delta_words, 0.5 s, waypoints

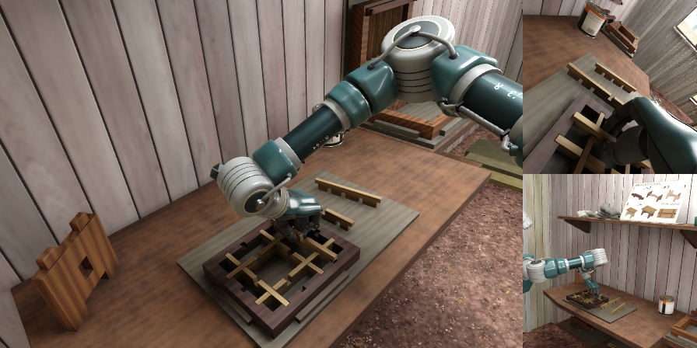R 25 492 523, 6 100 4, 72 -7 69, 5, tips 15 38 124, 24 57 125, 6 58 125, -10 43 56, -22 41 51. Base. Camera 544, -5 55 83, 100 9 0

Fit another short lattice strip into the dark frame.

R down 6 close 5t501513496i499493498m500494497r500500500l500500500 B500500500
